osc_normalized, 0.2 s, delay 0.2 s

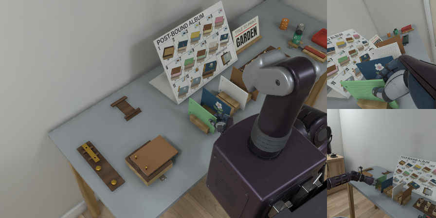R 415 -220 898, 90 16 -40, 17 -98 0, 14, tips 13 26 104, 18 52 105, 3 52 105, -10 53 102, -23 55 92. Base. Camera -155 359 1895, 55 -34 -77, -53 -85 0

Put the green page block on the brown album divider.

[0.000, 0.000, 0.000, 0.000, 0.000, 0.000, 0.90, 0.000, 0.000, 0.000, 0.000, 0.000, 0.000, 0.000, -0.006, 0.001, 0.000, -0.011, 0.000, 0.000, -0.011, 0.000, 0.000, 0.000, 0.000]
